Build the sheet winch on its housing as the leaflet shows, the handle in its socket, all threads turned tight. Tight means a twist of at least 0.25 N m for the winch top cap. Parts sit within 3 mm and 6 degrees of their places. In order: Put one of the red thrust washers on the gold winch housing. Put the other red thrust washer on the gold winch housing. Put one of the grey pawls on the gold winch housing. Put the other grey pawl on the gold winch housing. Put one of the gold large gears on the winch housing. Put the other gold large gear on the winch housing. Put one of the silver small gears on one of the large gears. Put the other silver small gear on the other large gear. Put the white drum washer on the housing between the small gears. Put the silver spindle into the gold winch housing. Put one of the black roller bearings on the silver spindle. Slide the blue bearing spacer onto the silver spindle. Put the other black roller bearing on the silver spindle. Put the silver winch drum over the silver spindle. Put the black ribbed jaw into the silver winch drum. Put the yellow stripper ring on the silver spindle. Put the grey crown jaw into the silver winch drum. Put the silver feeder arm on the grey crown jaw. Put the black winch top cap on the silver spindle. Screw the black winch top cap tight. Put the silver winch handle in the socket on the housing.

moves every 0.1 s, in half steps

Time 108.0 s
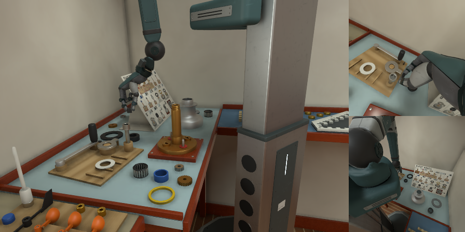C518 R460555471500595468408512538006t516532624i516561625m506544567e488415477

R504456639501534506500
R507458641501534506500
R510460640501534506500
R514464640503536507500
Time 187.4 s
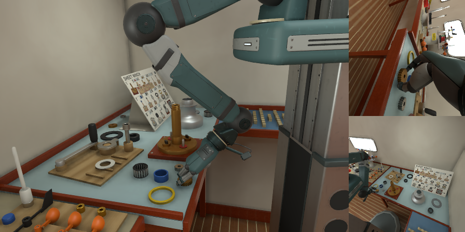C518 R510596405456581539434500425024t515520624i515573625m507544568e489488397

R500494500t501511498m500500497
R499480502m500500497
R497466508500504500500t501509499i501491499m500500497
R495456516500508500500t500506499i500494499m500501498
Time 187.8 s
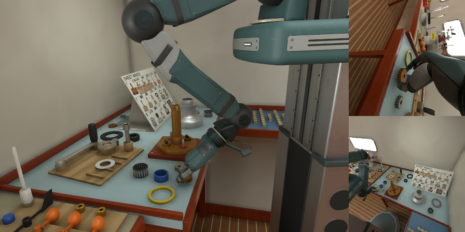C518 R510593406456581539433500426024t515520624i515573625m507544565e488485398

R491454530500516500500t500505499m500501500
R487458551500526500500t500506499i500493499m500500501
R485462578500536500500t500508499i501492499
R489462601501546498500t500509499i501491499m500500499
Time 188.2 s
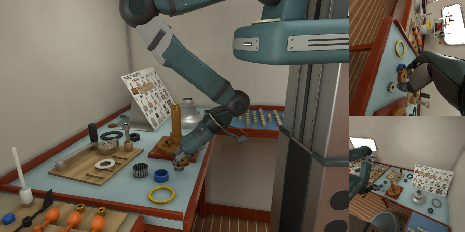C518 R508584416464581546421500438025t515519624i515573626m507544565e485476412

R494464616500552500500t500510498i501490498
R502470623502554501500t500511499i501489498
R507482617502550501500m500500499
R509492604502544501500t500511498
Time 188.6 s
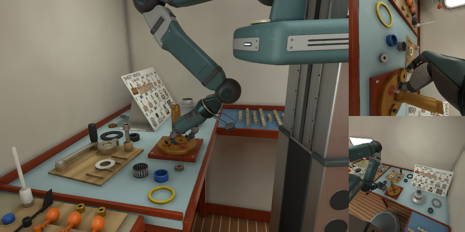C518 R509578440484581556404501471025t515520625i515573626m507545563e490466443

R508500578502532501500
R506504544502518501500
R505506519
hold
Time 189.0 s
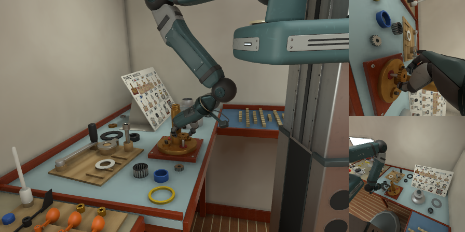C518 R510579451492581558401500486024t515520624i515573626m507545563e495464455

hold
R500500500500500500500
hold
R498502499
R497508501
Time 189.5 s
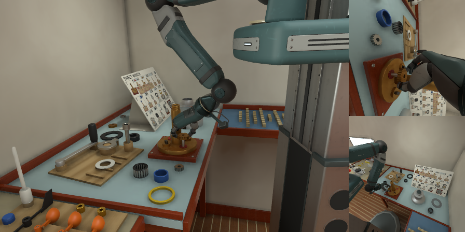C518 R510579451492581558401500486024t515520624i515573626m507545563e496464455

R497514501
R499514502
R500508500
R500504500
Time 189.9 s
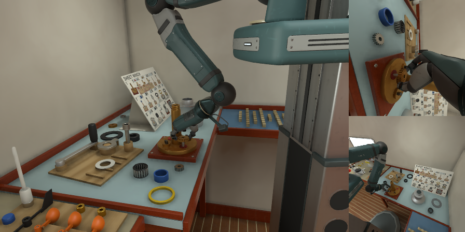C518 R510582452492581558401500486024t515520624i515573626m507545563e496466455

hold
hold
hold
R500506500
R500512500
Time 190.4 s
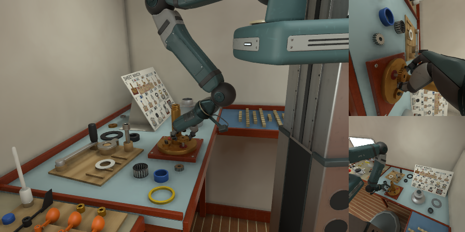C518 R510582452492581558401500486024t515520624i515573626m507545563e496467455

R500518500
R499520502
R499518502
R500516500
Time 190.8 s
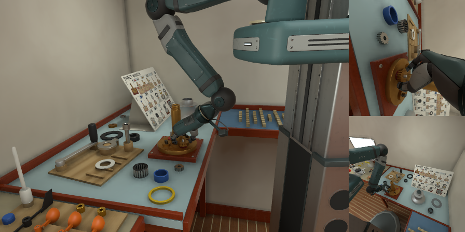C518 R510586452492581558401500486024t515520624i515573626m507545563e496471455

hold
hold
hold
R500502500t500505499i501494499
Rt501500500i500499500
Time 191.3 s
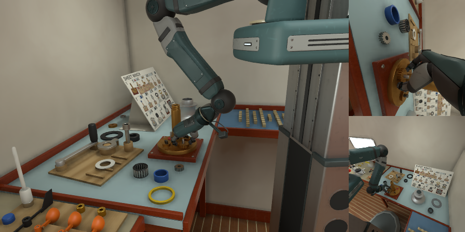C518 R510588452492581558401500486025t515519624i515573626m507545563e496472455

Rt500498500i500502500
R500500500t500496500i500504500
Rt500494500i500507500m500499503
Rt500496500m500500506
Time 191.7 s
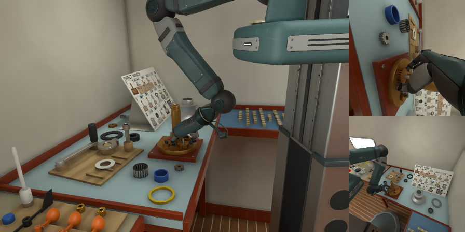C518 R510588452492581558401500486033t515514624i515579626m507544565e496472455

Rt500498500i500503500m500500506
Rm500500506
R500490500i500499500m500499505
R498474499m500499504
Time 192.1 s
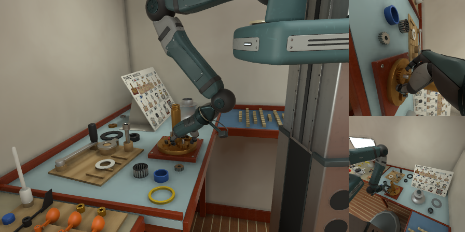C518 R510586452492581558401500486034t515513624i515580626m507543572e496471455

R496456495500498500500t500497500i500503500
R492442490500496500500
R479440485500492500500
R458448481500486500500
